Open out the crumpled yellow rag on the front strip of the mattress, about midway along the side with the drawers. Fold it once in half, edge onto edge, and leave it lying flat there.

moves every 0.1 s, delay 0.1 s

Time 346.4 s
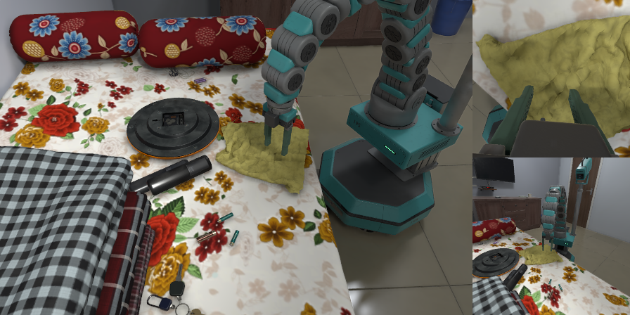C544 R528678440500600500428500569049e569577470

R522494503500517499500
R522494502499517499492
R521493502500517500500
R520493503500517500494
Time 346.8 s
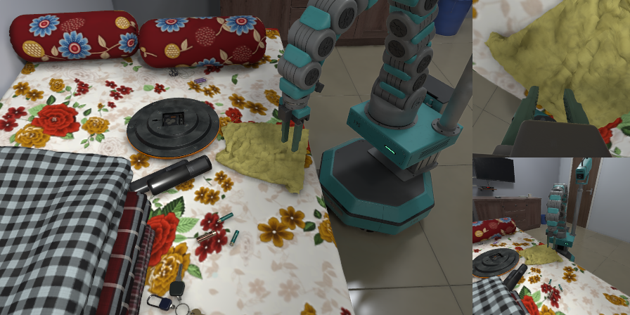C544 R537676440500600500449500586034e577573471

R520495503500516499500
R518495502500514499500
R514495501500511500500
R509496501500508500500
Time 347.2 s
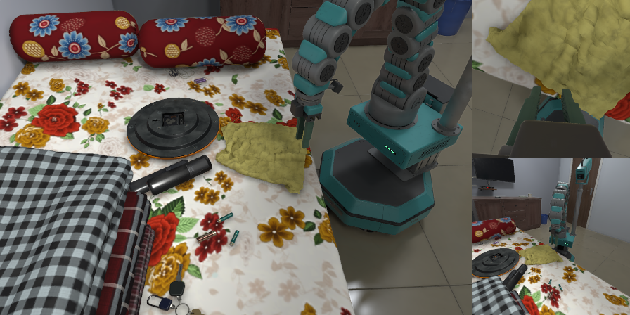C544 R546674441500600500469500595028e586570470

R504498501
R501499501499501500497
R501499501499500500497
hold
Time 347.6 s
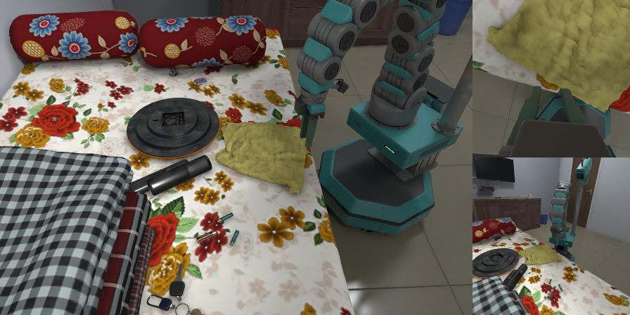C544 R547673441500600500475500597027e589569471

hold
hold
R499504501500501500500
R499510501500502500503
R499515501500503500500
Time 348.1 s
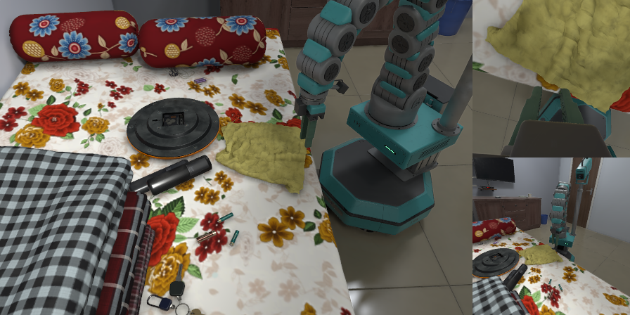C544 R547674441500600500475500597025e589569470

R499519501500504500500
R499520501500505500500
R499520501500504500500
R498519500500504500500
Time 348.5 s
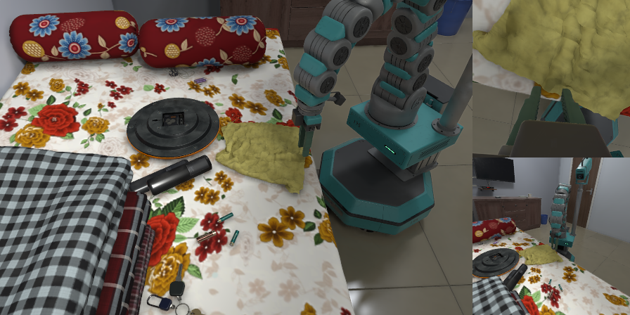C544 R547683441500600500481500598028e586573468

R498519500500504500500
R499515500499503500500
R499511501499503501503
R500506501
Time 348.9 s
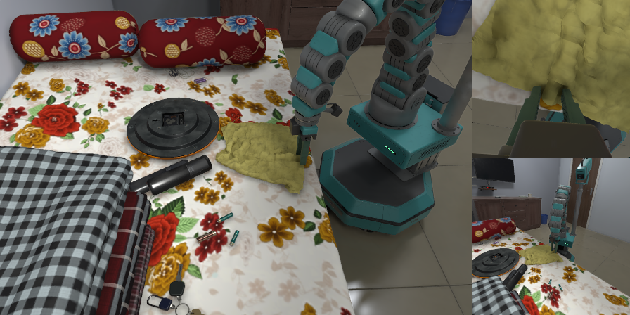C544 R546691441501600500487500599028e582578465

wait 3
R500499501500500500497
hold
hold
R501500501500500500508
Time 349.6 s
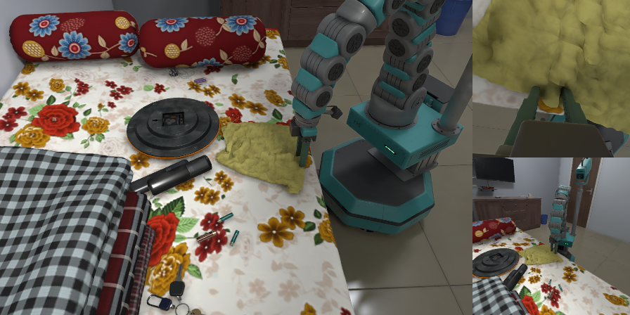C544 R546692441500600500488500599031e582578465

hold
R500500501500500500493
R500500501
R500501501500500500490
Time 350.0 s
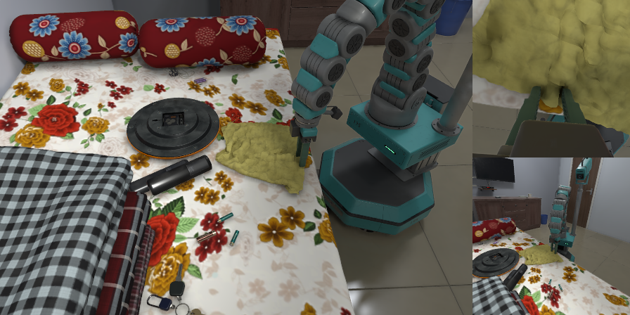C544 R546692441500600500488500599029e582579464

hold
R500502501500500500505
hold
R500501501
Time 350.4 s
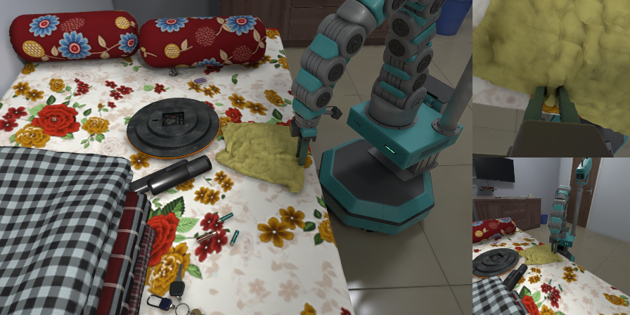C544 R546692441500600500488500599019e582579464

hold
R501501501500500500490
R501501501500500500490
R501501501500500499490
hold
R500501501500500500490
